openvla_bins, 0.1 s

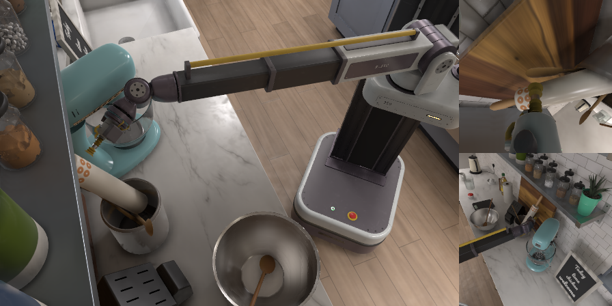R -343 2 906, -57 80 -22, 51 54 67, 40. Camera 1012, 0 -56 -83

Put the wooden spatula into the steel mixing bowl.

128 128 128 128 129 129 255
